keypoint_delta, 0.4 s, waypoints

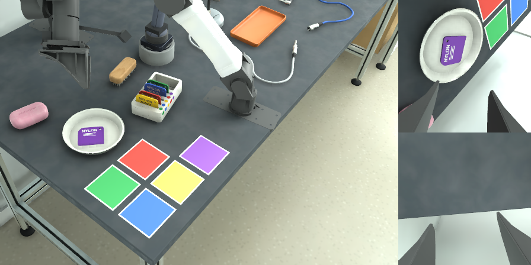R -523 656 773, 1 100 5, 85 2 -52, 75. L -216 663 724, 2 71 -70, 13 -70 -70, 60. Camera 774, 5 75 66, 100 -6 0

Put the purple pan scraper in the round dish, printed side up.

R500500500 L502499500
